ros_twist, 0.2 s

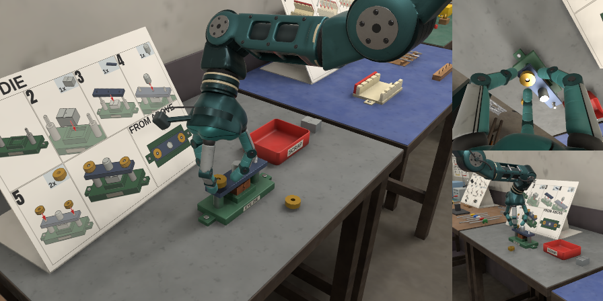R 441 177 82, 0 -1 -100, 59 -81 0, 42, tips 0 -29 152, 25 14 152, -25 15 152. Base. Camera -129 558 549, 70 -49 -52, -57 -82 0

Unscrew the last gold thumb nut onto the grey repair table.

twist: {linear: {x: -0.002, y: -0.001, z: -0.007}, angular: {x: -0.01, y: 0.02, z: -1.93}}
gripper: {position: 0.042}
thumb: {thumb_x: 0.000, thumb_y: 0.000, thumb_z: 0.000}
index: {index_x: 0.000, index_y: 0.000, index_z: 0.000}
middle: {middle_x: 0.000, middle_y: 0.000, middle_z: 0.000}
cmd_vel: {linear: {x: 0.000, y: 0.000}, angular: {z: 0.00}}
